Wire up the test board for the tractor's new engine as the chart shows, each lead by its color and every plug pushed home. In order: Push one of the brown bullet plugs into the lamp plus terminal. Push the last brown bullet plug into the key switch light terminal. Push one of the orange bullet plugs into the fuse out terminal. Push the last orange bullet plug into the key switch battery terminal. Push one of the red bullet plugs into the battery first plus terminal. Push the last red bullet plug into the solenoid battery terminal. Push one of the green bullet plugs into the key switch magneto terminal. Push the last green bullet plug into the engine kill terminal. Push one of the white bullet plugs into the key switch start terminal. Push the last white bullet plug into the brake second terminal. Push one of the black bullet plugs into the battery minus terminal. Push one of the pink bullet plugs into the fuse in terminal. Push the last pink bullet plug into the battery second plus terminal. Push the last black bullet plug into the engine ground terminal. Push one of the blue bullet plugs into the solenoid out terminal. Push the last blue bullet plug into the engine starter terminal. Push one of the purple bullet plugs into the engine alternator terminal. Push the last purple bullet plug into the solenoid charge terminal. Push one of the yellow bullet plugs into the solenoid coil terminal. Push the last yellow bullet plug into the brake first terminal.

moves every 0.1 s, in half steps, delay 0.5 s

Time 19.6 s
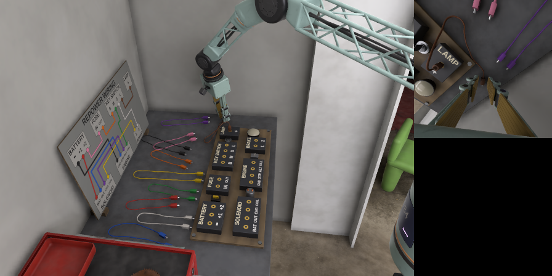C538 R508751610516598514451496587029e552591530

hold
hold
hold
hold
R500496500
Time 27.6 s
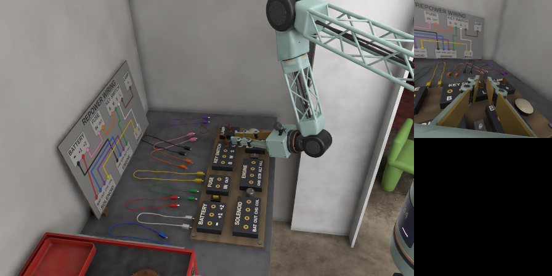C538 R521736547420529552555500584023e562602540

R490452499489498475500
R484458498488496471500
R477464497488496469500
R467470496488498467500
R457478493486498465500
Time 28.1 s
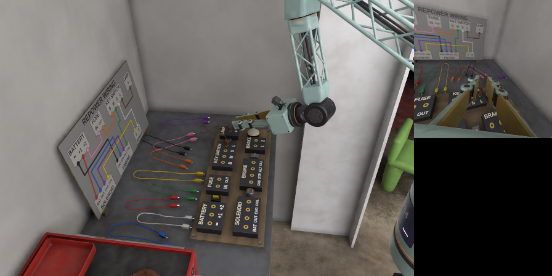C538 R522713545425545548552497585027e567565533

R442486491484498464500
R433494492484498464500
R424498491484500466500
R422502489484502466500
R424504487484502466500
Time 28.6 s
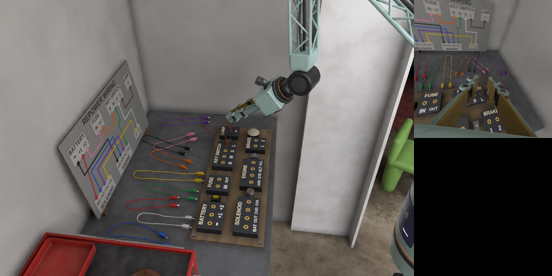C538 R516703545437567540548493587029e569532513

R426504489482504468500
R430508490482506470500
R433512492480506470500
R433520494480508470500
R432528490480508470500
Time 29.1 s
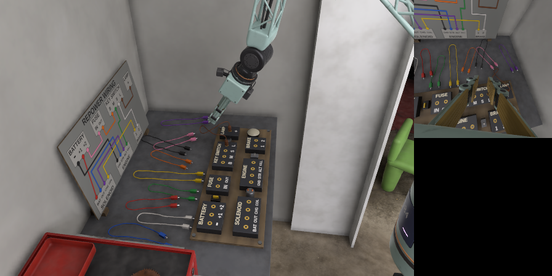C538 R496703542461588528545492589029e561518492

R436540490481508472500
R443548493481508476500
R449556494483506480500
R455564493486506484500
R461572497486504486500
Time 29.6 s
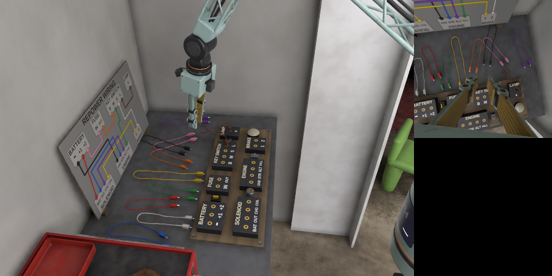C538 R476705539491599512548494587029e547528486

R468576498488504487500
R471582497491504491500
R475584497491504493500
R484578500493502495500
R490570501498502498500
